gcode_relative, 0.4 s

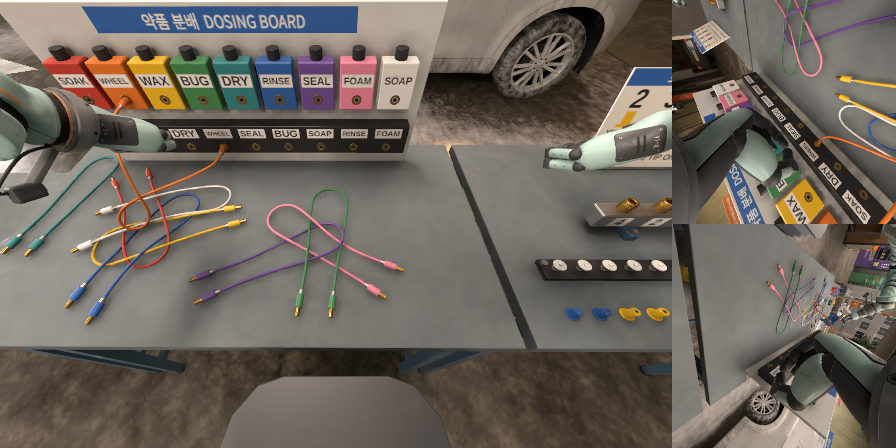R 474 -349 1075, 80 -1 -60, -19 95 -27, 0, tips 15 31 90, 16 48 92, 5 37 63. L 498 300 1076, 69 42 -59, -32 91 27, 0, tips 15 -31 90, 15 -47 92, 5 -36 62. Base. Head 0 45. Camera 154 -2 1328, 59 0 -81, 0 -100 0

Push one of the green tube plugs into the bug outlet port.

T1 G91 G1 X0.3 Y-0.5 Z-0.3
T2 G91 G1 X0.3 Y-0.5 Z0.0
M100 (base) -10.3 -103.8 -0.1
